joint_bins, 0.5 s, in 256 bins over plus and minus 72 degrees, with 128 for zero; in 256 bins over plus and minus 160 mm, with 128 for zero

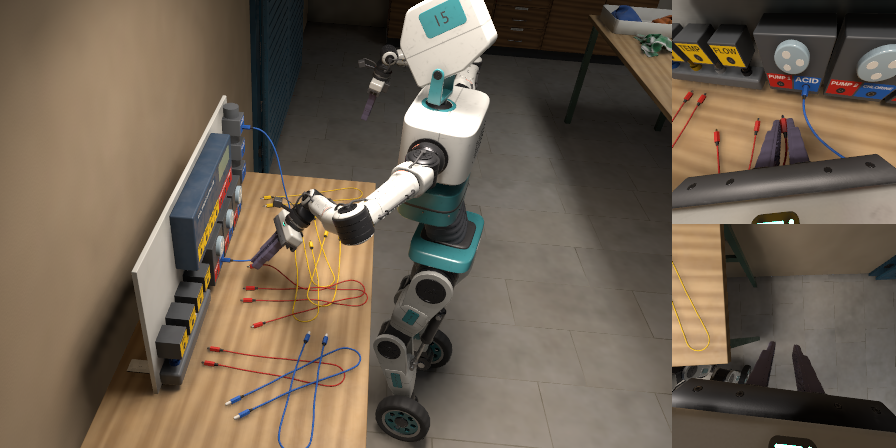R joints 132 90 -127 114 -92 81 -161, 415 -439 191, 25 2 -97, 10 -100 0, 32. L joints 89 77 -117 126 29 -72 104, 457 426 86, 53 37 -76, 58 -82 1, 12. Torso joints 388. Base. Camera -196 1679 1274, 25 -76 -59, -93 -35 6

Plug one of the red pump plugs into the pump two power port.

128 128 128 128 128 128 128 64 124 106 133 113 131 143 111 0 128 128 128 128
